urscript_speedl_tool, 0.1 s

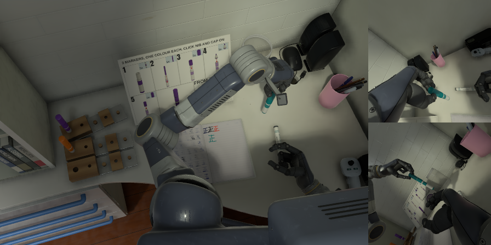R 283 1018 318, -96 -15 22, 23 0 97, 29, tips 15 25 124, 24 69 125, 6 69 125, -10 40 66, -21 39 59. L 267 882 471, 5 100 -3, -85 3 -53, 11, tips 16 -31 124, 24 -57 126, 6 -56 125, -10 -43 56, -22 -42 51. Base. Camera 1132, 1 92 39, 100 -1 0

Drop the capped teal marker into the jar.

speedl(in_tool([0.000, 0.000, 0.000, 0.00, 0.00, 0.00]), a=5) # right
rq_move(177) # right
set_thumb([0.000, 0.000, 0.000]) # right
set_index([0.000, 0.000, 0.000]) # right
set_middle([0.000, 0.000, 0.000]) # right
set_ring([0.000, 0.000, 0.000]) # right
set_little([0.000, 0.000, 0.000]) # right
speedl(in_tool([-0.069, -0.054, -0.186, 0.04, -0.05, -0.64]), a=5) # left
rq_move(255) # left
set_thumb([0.000, 0.000, 0.000]) # left
set_index([0.000, 0.000, 0.000]) # left
set_middle([0.000, 0.000, 0.000]) # left
set_ring([0.000, 0.000, 0.000]) # left
set_little([0.000, 0.000, 0.000]) # left
set_base([0.000, 0.000, 0.00])
